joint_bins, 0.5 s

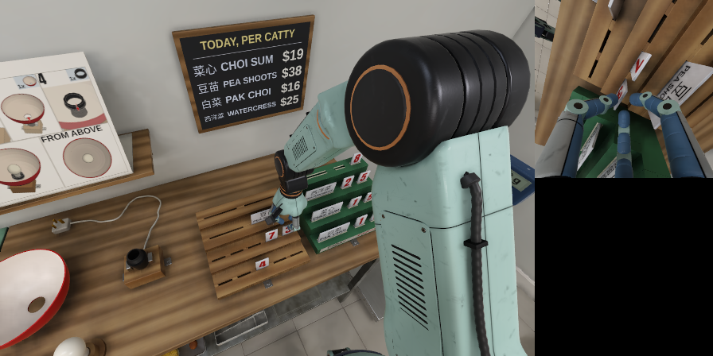R joints -8 26 115 -2 33 -1, 419 64 902, -1 -1 -100, 98 20 -1, 21, tips 0 -18 147, 16 9 147, -16 10 146. Torso joints 285. Base. Head -10 48. Camera 49 196 1535, 66 -12 -74, -18 -98 0

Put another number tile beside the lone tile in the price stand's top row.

128 135 130 127 120 128 7 128 133 128 124 125 128 132 126 128 128 128 128 128 128 128
